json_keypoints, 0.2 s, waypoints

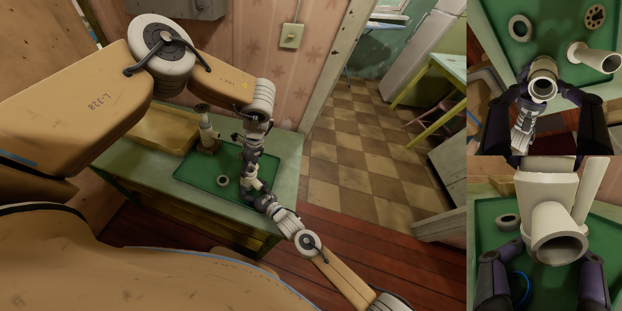R 428 88 25, 58 77 -26, 80 -60 0, 54, tips 0 -36 145, 0 35 146. L 432 92 132, 0 0 -100, 97 -26 0, 38, tips 0 26 145, 0 -29 146. Base. Head 21 50. Camera 90 27 625, 60 23 -77, 36 -93 0
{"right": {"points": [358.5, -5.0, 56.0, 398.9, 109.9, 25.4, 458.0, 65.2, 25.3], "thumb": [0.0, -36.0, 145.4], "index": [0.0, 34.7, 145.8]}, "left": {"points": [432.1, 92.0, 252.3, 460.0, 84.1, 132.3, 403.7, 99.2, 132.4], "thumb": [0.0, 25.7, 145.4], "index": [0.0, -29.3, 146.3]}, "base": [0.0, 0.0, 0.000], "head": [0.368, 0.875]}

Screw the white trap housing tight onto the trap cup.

{"right": {"points": [359.3, -5.4, 55.4, 405.2, 105.2, 24.7, 452.5, 69.7, 24.5], "thumb": [0.0, 0.7, 132.3], "index": [0.0, -16.6, 120.5]}, "left": {"points": [432.0, 93.2, 252.9, 451.4, 84.2, 132.9, 411.6, 101.5, 133.0], "thumb": [0.0, -8.0, 129.6], "index": [0.0, 20.7, 119.3]}, "base": [0.0, -0.2, 0.000]}
